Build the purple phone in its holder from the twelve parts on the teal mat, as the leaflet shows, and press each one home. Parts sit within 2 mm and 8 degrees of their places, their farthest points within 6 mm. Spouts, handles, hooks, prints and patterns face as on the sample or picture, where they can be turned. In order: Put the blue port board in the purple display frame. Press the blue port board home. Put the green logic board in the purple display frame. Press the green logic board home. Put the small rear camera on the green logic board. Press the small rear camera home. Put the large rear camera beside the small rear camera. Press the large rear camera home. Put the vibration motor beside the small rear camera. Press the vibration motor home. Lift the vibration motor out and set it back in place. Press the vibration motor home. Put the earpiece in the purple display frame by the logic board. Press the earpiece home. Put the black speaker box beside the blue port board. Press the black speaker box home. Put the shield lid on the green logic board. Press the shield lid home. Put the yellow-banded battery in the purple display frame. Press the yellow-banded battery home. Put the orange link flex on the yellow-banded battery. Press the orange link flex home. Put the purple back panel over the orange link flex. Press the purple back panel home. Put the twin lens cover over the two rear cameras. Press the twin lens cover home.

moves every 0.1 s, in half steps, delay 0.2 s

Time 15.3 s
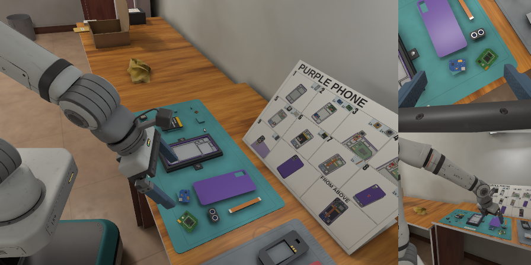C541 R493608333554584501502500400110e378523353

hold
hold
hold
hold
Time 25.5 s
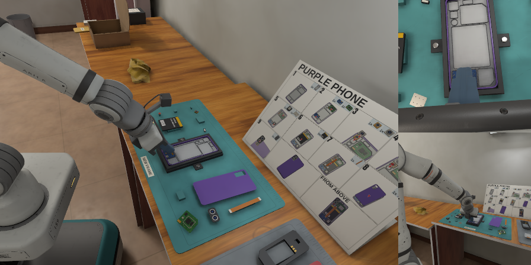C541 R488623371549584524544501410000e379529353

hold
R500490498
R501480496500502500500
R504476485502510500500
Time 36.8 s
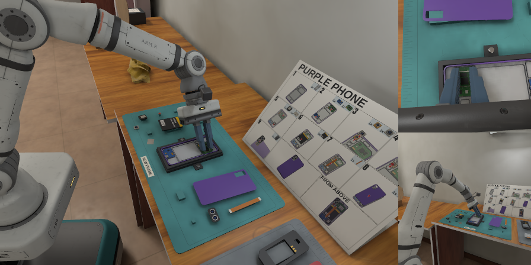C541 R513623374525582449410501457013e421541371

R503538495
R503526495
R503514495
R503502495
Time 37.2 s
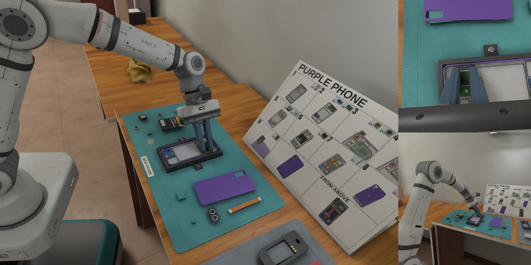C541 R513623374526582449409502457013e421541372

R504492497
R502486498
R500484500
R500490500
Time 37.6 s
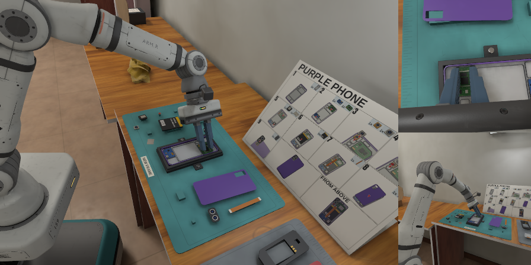C541 R514623374524583449409500457013e420541371

hold
hold
R498492502
R499484510500498500500
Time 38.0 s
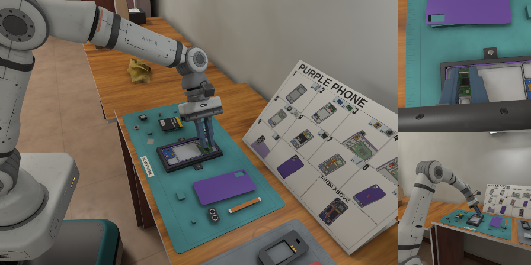C541 R514621374524583449409500458013e420540371

R497482533502490500500
R494486555502480500506
R491490576500472500500
R491496588500470500500
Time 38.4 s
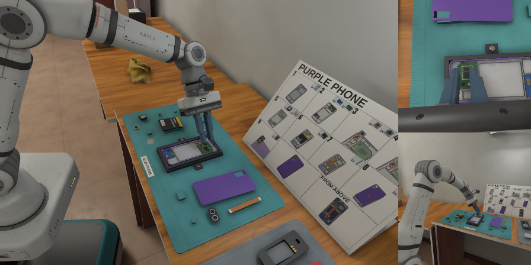C541 R513618379526583451412500453013e419540371

R489500593500468500500
R489500593502468502500
R487500593502468502500
R489500593500468500500
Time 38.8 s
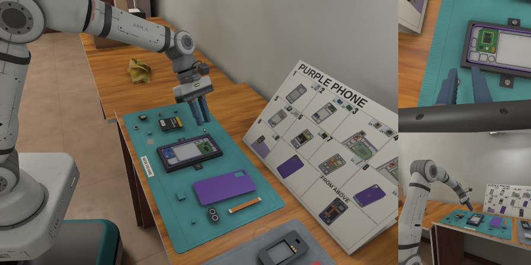C541 R511617397537583458425500434019e415539376

R489500589500470500500
R489502578502472502500
R494514555502480502500
R497524533500488500500
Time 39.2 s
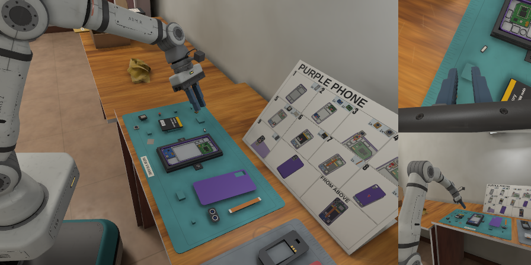C541 R509617417544584468441500419019e413540381

R498526514
R498518502
R500510498
hold
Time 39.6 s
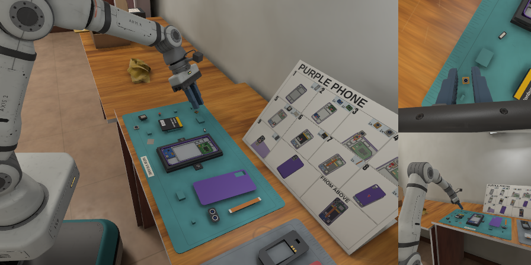C541 R508621423547584471448500415019e414541384

hold
hold
R500508500
R498516500
R498518502
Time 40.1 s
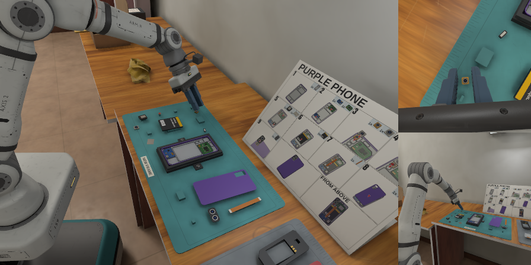C541 R508622423547584471448500415019e414541384

R498516502
R500512500
hold
hold
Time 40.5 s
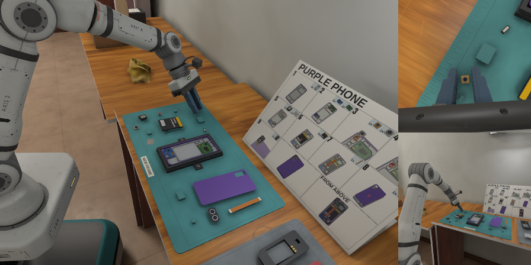C541 R508626423547584471448500415019e415542385

R500500500502500500497
R500500500502500500496
hold
R500500500500500500497
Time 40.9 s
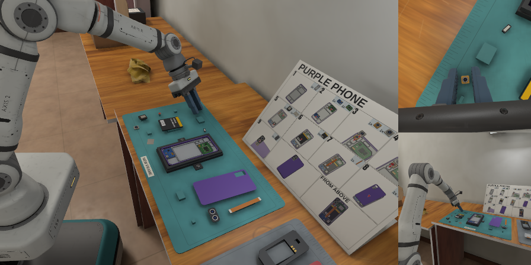C541 R508627423547584472448501415019e415542385

hold
R500500500500500500497
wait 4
R498486500500500500496
R500472500500500500509
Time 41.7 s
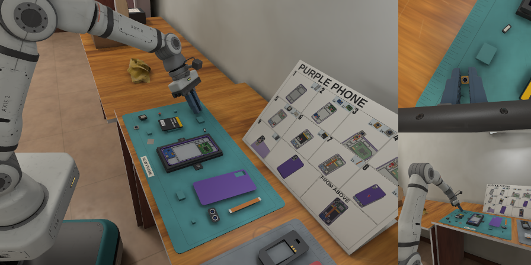C541 R508627423547584472448501415010e415542385

R500460498500502500500
R501460492500504500500
R502470473498510500500
R503484451498520500500
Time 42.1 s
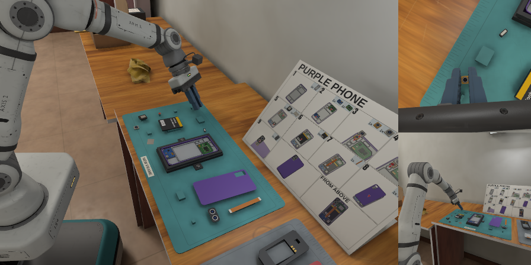C541 R508622423547584472448501415010e414541384

R506494430500528500500
R506498414500534500500
R507500408500538500500
R507500408500538500500
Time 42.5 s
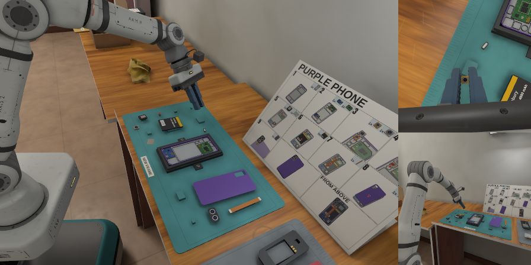C541 R509617413542584466437500423011e413540381

R505498410500538500500
R504500415500536500500
R504506429498530500500
R502510447498520500500
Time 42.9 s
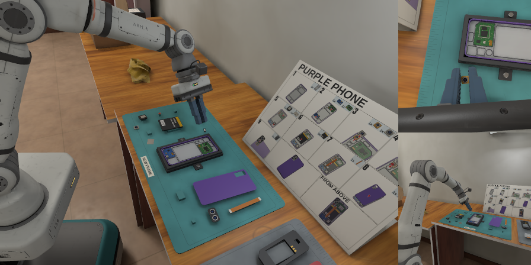C541 R510617394531584456418501443011e416540376

R502512471500512500500
R501514490
hold
R500502500
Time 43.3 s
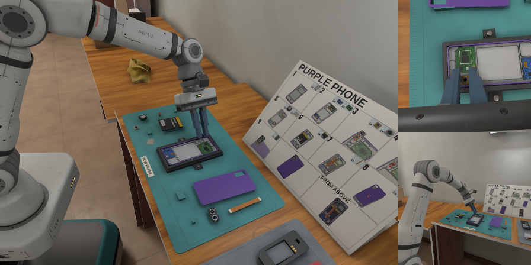C541 R510619382523584451409500458011e418540373

hold
hold
R500506500
R500512500
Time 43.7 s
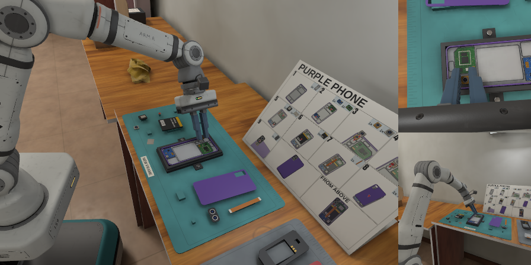C541 R511620382523584451409500458011e419540373

R500516500
R500514500
hold
R500504500
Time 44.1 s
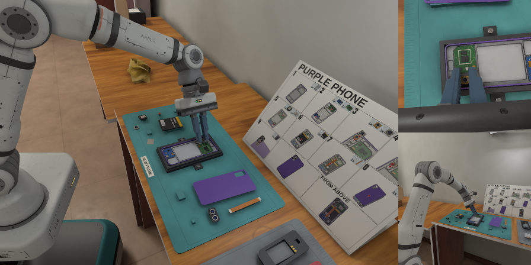C541 R511623382523584451409500458011e419541374

hold
hold
R500498500
R500496500
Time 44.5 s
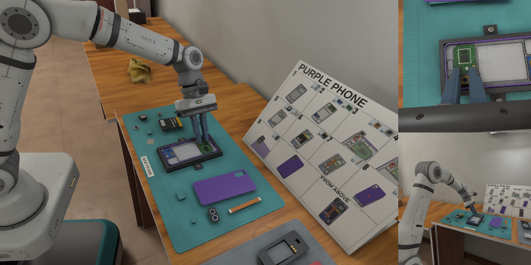C541 R511623382523584451409500458011e420541374

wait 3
R500500500
R498502500500500498510
R498504500500500498505
hold
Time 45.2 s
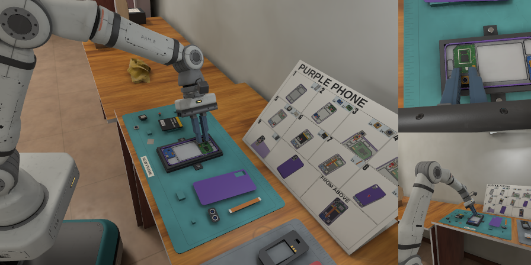C541 R511623382523584451409500458011e419541374

hold
R500500500
R500494500
R500488500
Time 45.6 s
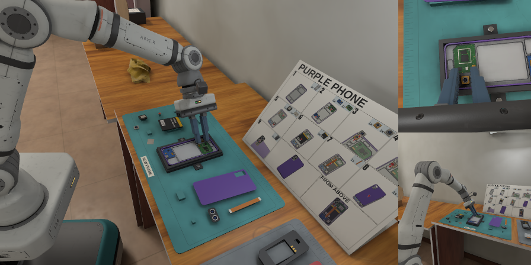C541 R510623382524584451409501458016e419541374

R500486500
R500492500500500500497
R500496500500500502496
hold
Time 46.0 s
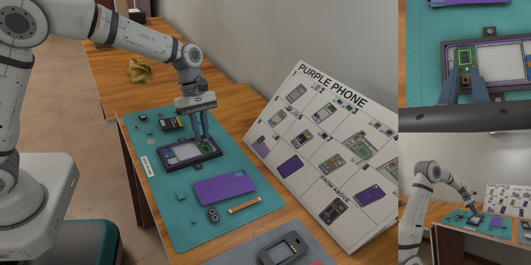C541 R510621382524584451409501458016e419540373

R500500500500500500497
hold
R500500500500500500497
hold
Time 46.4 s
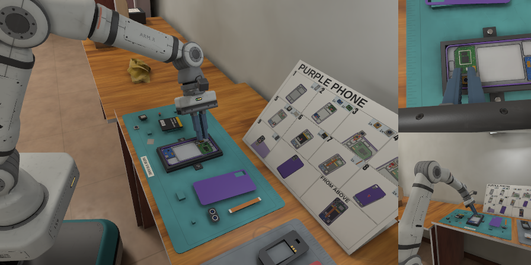C541 R511621382523584451409501458008e419540373

hold
hold
R498504500
R498510500
R498514500
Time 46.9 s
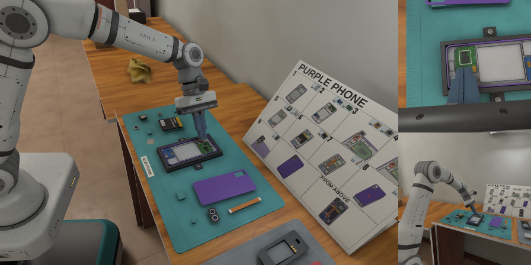C541 R511621382523584451409501458000e419540373

R500518500
R500524500
R500534498
R500538498
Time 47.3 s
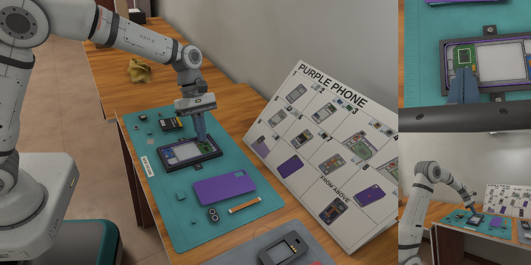C541 R510623382524584451409501458000e419541374

R500540498
hold
hold
R500528498
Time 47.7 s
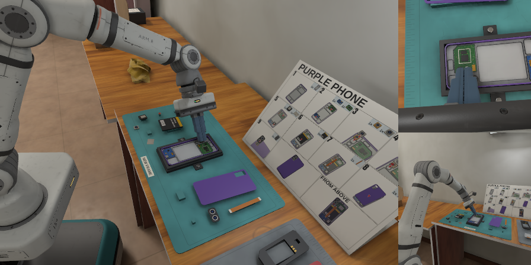C541 R510623382526583450409502458000e419541374

R500514500
R500502500
R500492500
R500486500
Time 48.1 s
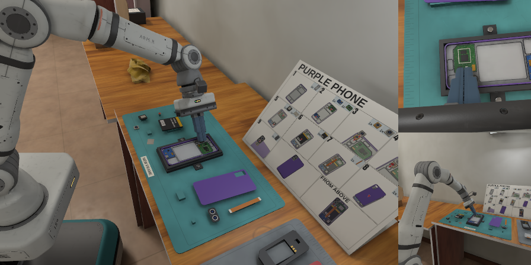C541 R510623382524583450409501458000e419541374

R500484500
R500492500
hold
hold
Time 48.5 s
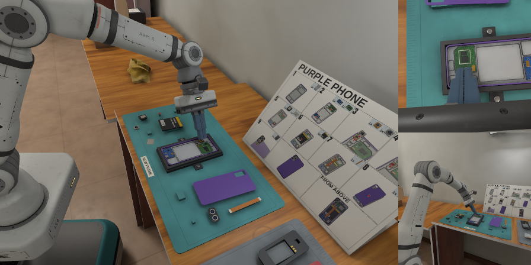C541 R510621382523584451409501458000e418540373

R500500500498500500519
hold
R500506500
R500510498
R500512500
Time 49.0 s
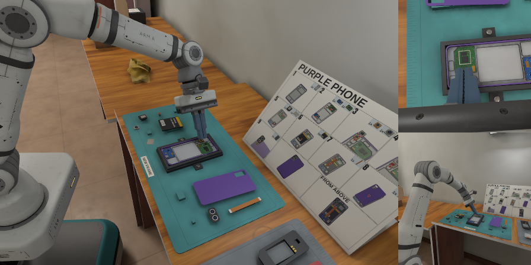C541 R510621382523584450409500458005e419540374

R498512500
R498508500
R500504500
hold
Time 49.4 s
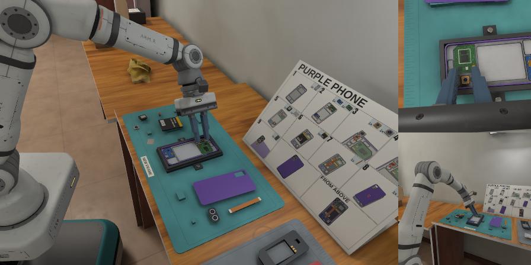C541 R510623382523584450409500458019e419541374

R500500500500500500497
hold
hold
R500500500500500500496
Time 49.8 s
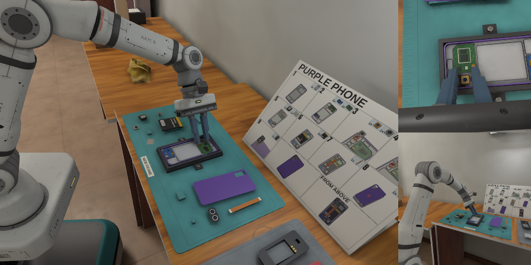C541 R510623382523584450409500458019e419541374

hold
R500500500500500500497
hold
R500500500500500500497
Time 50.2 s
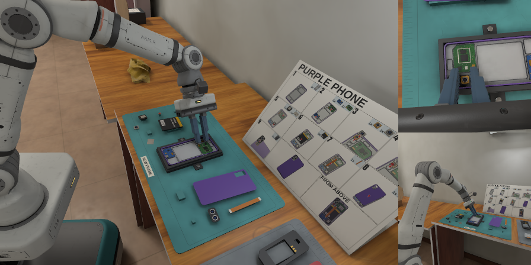C541 R510623382523584450409500458012e419541374

hold
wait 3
R500498500500500500496
R500496500500500500509
hold
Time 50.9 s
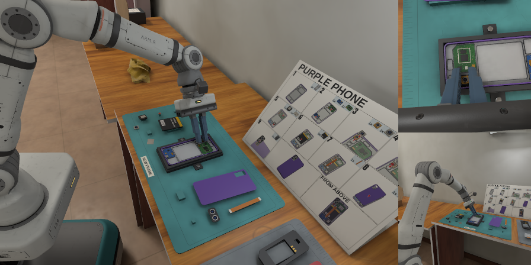C541 R510623382523584450409500458010e420541374

hold
hold
hold
hold
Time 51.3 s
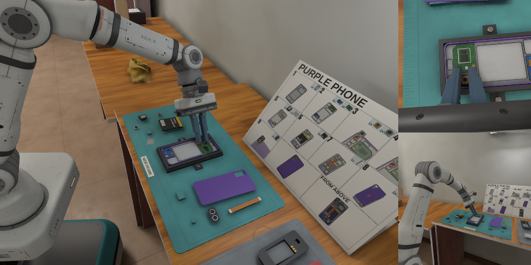C541 R510623382523584450409500458011e419541374

R500502500
R500504500500500500510
R500502500500500500505
hold
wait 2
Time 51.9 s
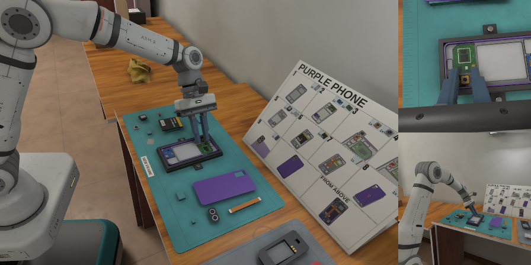C541 R510623382523584450409500458019e420541374

R500492500
R500486500
R498486498
R498490498
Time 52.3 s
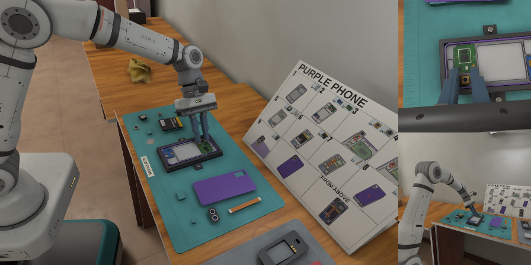C541 R510622382523584450409500458016e419541374

hold
hold
hold
R498492502500496500500
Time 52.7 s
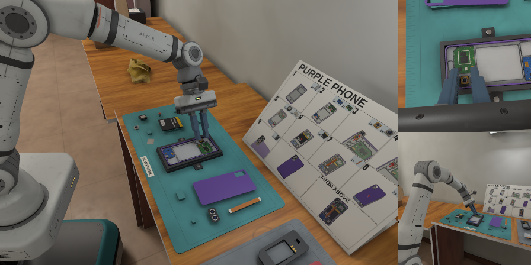C541 R510621382523584450409500458016e419540373

R494484503500492500500
R481484507500484500500
R471488510500476500507
R463490511500468500500
R462496514500464500500
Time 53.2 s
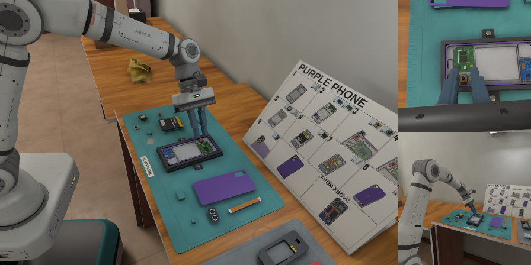C541 R508619383526584452412500452016e415539372

R460498514500464500500
R458500514500464500500
R458498514500464502500
R458498516502464502500
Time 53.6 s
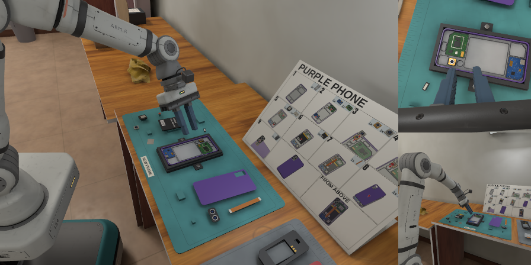C541 R500618385538583460427500432023e404534368

R460500516502464500500
R458500514500462500500
R458498514500462500500
R458498514500464500500
